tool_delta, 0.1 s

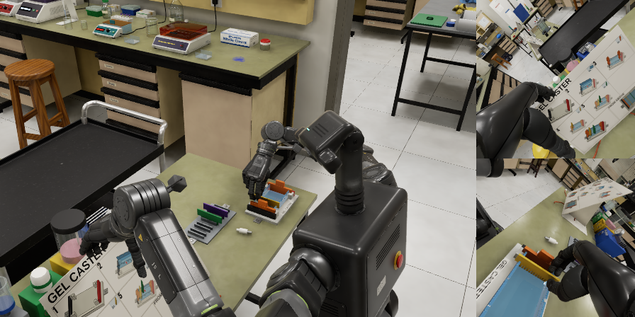R 75 920 1241, -5 100 -9, -49 -10 -87, 10, tips 15 33 124, 23 58 125, 6 59 125, -10 43 56, -22 42 51. L -225 641 656, 0 100 0, 80 0 -60, 96, tips 15 12 123, 21 -106 124, 4 -106 125, -13 -107 122, -28 -104 102. Base. Camera 975, 0 53 85, 100 -1 0

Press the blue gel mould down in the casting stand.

R500501493500500500503t500498500i500503500m500500500r500500500l500500500 L500500500 B500500500
